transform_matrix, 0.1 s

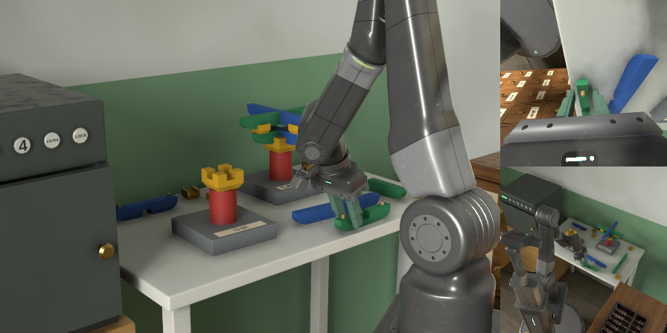R 297 -239 803, -16 -34 -93, 91 -41 0, 32. Base. Camera -103 1054 1310, 41 -87 -28, -90 -43 -1
matrix: 0.376 0.913 -0.156 0.297 0.846 -0.407 -0.345 -0.239 -0.378 -0.002 -0.926 0.803; gripper: 0.032
base: 0.000 0.000 0.000

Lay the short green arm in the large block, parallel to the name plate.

matrix: 0.385 0.910 -0.153 0.297 0.842 -0.415 -0.345 -0.240 -0.377 0.004 -0.926 0.804
